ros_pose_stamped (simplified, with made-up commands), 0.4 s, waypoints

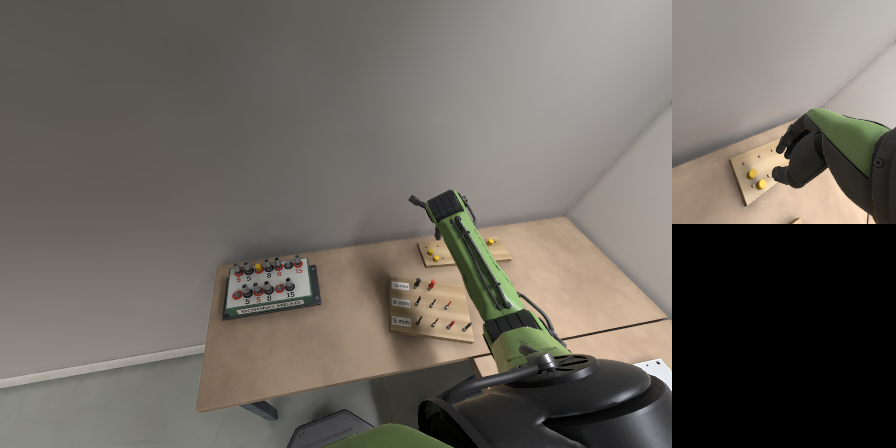R 507 -478 143, 1 -3 -100, 39 -92 3, 20, tips 15 30 124, 23 64 126, 7 64 125, -10 41 66. Base. Head -17 49. Camera 124 -23 755, 63 -20 -75, -30 -96 0
pose: {position: {x: 0.5074, y: -0.4778, z: 0.1429}, orientation: {x: 0.979, y: 0.201, z: 0.003, w: 0.015}}
gripper: {position: 0.0197}
thumb: {thumb_x: 0.0155, thumb_y: 0.0296, thumb_z: 0.1242}
index: {index_x: 0.0234, index_y: 0.0645, index_z: 0.1258}
middle: {middle_x: 0.0065, middle_y: 0.0642, middle_z: 0.1251}
ring: {ring_x: -0.0098, ring_y: 0.0406, ring_z: 0.0656}
base: {forward: 0.0000, left: 0.0000, turn_left: 0.000}
head: {pan: -0.300, tilt: 0.850}

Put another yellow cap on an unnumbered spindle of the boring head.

pose: {position: {x: 0.5199, y: -0.4792, z: 0.0407}, orientation: {x: 0.948, y: 0.317, z: 0.003, w: 0.014}}
gripper: {position: 0.0194}
thumb: {thumb_x: 0.0154, thumb_y: 0.0297, thumb_z: 0.1242}
index: {index_x: 0.0234, index_y: 0.0640, index_z: 0.1253}
middle: {middle_x: 0.0065, middle_y: 0.0638, middle_z: 0.1251}
ring: {ring_x: -0.0098, ring_y: 0.0406, ring_z: 0.0657}
base: {forward: 0.0002, left: 0.0000, turn_left: 0.000}
head: {pan: -0.297, tilt: 0.850}
